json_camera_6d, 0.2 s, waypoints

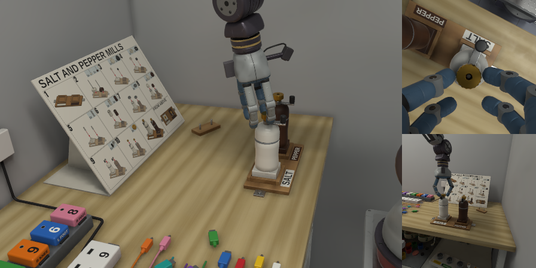R 125 -40 892, 22 87 45, 12 43 -89, 28, tips 18 -22 146, 18 23 146, -18 22 147, -18 -23 146. Base. Camera 1376, -6 -90 -44
{"arm": {"position": [0.125, -0.040, 0.892], "rotation": [0.970, -0.244, 0.008, 0.116, 0.431, -0.895], "gripper": 0.028, "thumb": [0.018, -0.022, 0.146], "index": [0.018, 0.023, 0.146], "middle": [-0.018, 0.022, 0.147], "ring": [-0.018, -0.023, 0.146]}, "base": [0.000, 0.000, 0.000]}

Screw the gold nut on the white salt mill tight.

{"arm": {"position": [0.127, -0.035, 0.888], "rotation": [0.847, -0.479, 0.229, 0.433, 0.374, -0.820], "gripper": 0.029, "thumb": [0.018, -0.022, 0.146], "index": [0.018, 0.023, 0.146], "middle": [-0.018, 0.022, 0.147], "ring": [-0.018, -0.022, 0.147]}, "base": [0.000, 0.000, 0.000]}
